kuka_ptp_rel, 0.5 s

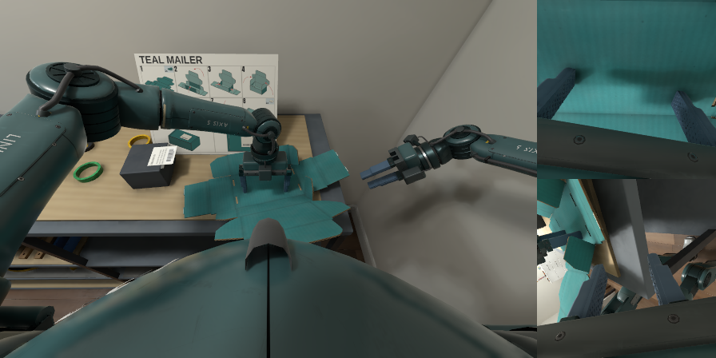R joints 77 67 -102 85 -38 60 -8, 448 -281 67, 0 75 -66, 0 -66 -75, 47. L joints 90 9 -115 80 -80 67 69, 451 9 24, -9 0 -100, 3 -100 0, 110. Torso joints 458. Base. Head 0 52. Camera 103 1 509, 62 0 -79, 0 -100 0

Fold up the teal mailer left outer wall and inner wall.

R: PTP_REL {A1 1.94, A2 -21.60, A3 0.14, A4 -23.96, A5 0.58, A6 12.84, A7 -6.15}
R: GRIP(38.0)
L: PTP_REL {A1 0.02, A2 -0.02, A3 -0.02, A4 0.07, A5 -0.04, A6 -0.03, A7 0.10}
